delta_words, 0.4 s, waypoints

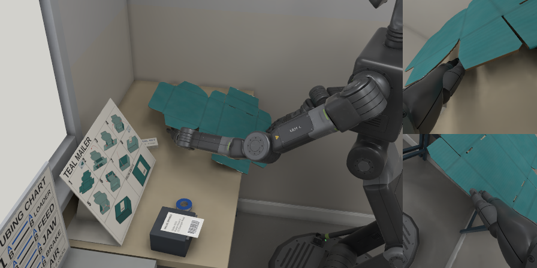R 385 1111 1504, 8 100 0, -99 8 8, 29, tips 55 104 74, 27 143 97, 5 153 103, -17 145 98, -40 123 85. L -78 1096 1405, -23 95 21, 6 23 -97, 30, tips 56 -104 74, 27 -144 97, 4 -153 102, -18 -145 98, -40 -121 88. Base. Camera 1901, 0 59 81, 100 -1 0

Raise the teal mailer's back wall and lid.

R left 8 up 18 away 3 tipleft 2 close 1t500500500i500500500m499499501r500500500l500499501 L up 9 away 2 tipaway 2 cw 1 tipright 1 open 1t501500500i500500499r500500500l499498497 B500500500
